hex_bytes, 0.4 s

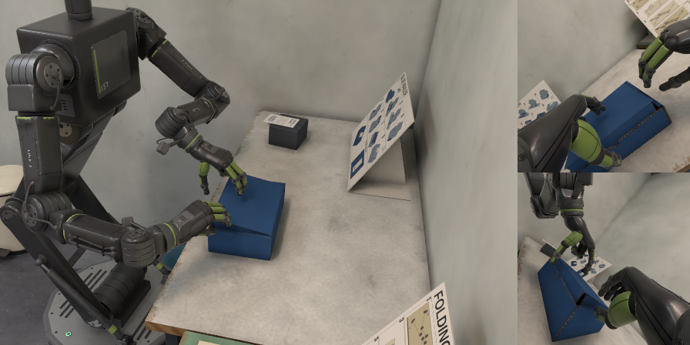R -79 725 951, 55 67 50, 47 -75 47, 19, tips 15 30 125, 21 63 125, 4 64 126, -12 65 121, -28 67 109. L -68 719 1092, 23 97 -9, -93 24 28, 84, tips 15 3 124, 24 -96 125, 6 -96 125, -10 -40 66, -21 -39 59. Base. Camera 1614, 2 52 86, 100 -4 0

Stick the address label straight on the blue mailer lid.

800800800800800800CC98008008008008008008008008008008008008008008008008008008008008003B17FC8577ED7A479C7F17F4A336B2800800800800800800800800800
